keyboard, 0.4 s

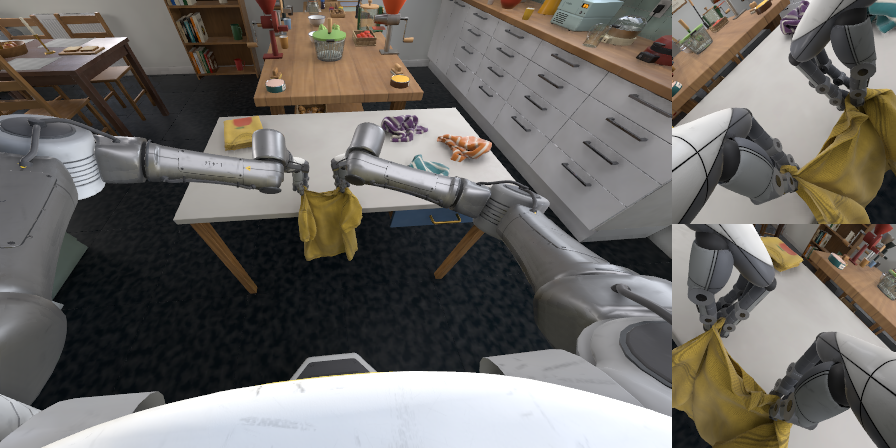R 17 532 558, 1 100 -9, -43 9 90, 1, tips 17 40 136, 25 56 136, 7 57 137, -11 51 132. L -113 533 544, 1 100 -10, -26 -9 -96, 0, tips 17 -44 135, 27 -58 137, 6 -48 133, -11 -51 132. Base. Camera 1413, 0 80 60, 100 0 0

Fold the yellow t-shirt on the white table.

R> a2 f14 w30 k5 x1 L> a3 f13 w30 k5
